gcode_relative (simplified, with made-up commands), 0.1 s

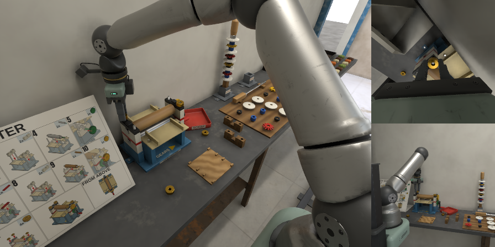R 630 45 177, 0 0 -100, 80 -60 0, 25. Base. Camera 111 284 569, 55 -56 -62, -70 -72 2

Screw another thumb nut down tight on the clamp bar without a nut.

G91 G1 X0.0 Y0.0 Z0.0 A0.1 B0.0 C-12.2 S0.0
